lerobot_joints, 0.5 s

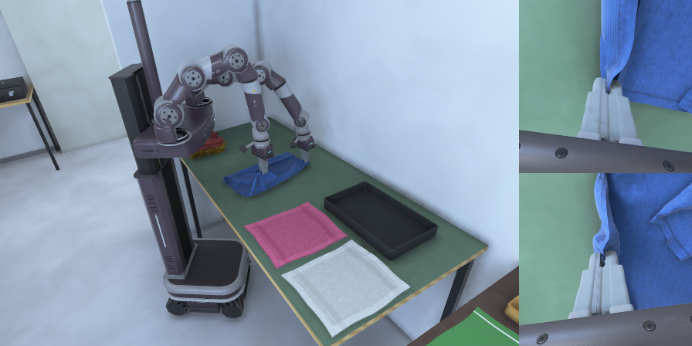R joints -21 42 22 107 -1 9 -23, 382 -68 893, 0 0 -100, -70 72 0, 3. L joints -7 78 -2 72 -11 28 61, 568 145 826, 8 8 -99, -70 71 0, 3. Torso joints 800. Base. Camera 543 -1292 1629, -13 85 -52, 99 10 -7
{"right_j1.pos": -20.8, "right_j2.pos": 42.4, "right_j3.pos": 21.6, "right_j4.pos": 106.9, "right_j5.pos": -0.9, "right_j6.pos": 9.4, "right_j7.pos": -22.6, "right_grip.pos": 3, "left_j1.pos": -7.1, "left_j2.pos": 77.9, "left_j3.pos": -1.6, "left_j4.pos": 71.5, "left_j5.pos": -10.6, "left_j6.pos": 28.2, "left_j7.pos": 60.9, "left_grip.pos": 3, "t1.pos": 799.7, "forward.pos": 0.0, "left.pos": 0.0, "turn_left.pos": 0.0}

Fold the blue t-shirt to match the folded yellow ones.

{"right_j1.pos": -29.9, "right_j2.pos": 39.9, "right_j3.pos": 23.1, "right_j4.pos": 110.4, "right_j5.pos": 0.8, "right_j6.pos": 6.9, "right_j7.pos": -15.2, "right_grip.pos": 0, "left_j1.pos": -5.5, "left_j2.pos": 74.7, "left_j3.pos": 0.3, "left_j4.pos": 76.4, "left_j5.pos": -11.8, "left_j6.pos": 24.6, "left_j7.pos": 60.7, "left_grip.pos": 0, "t1.pos": 799.7, "forward.pos": 0.0, "left.pos": 0.0, "turn_left.pos": 0.0}
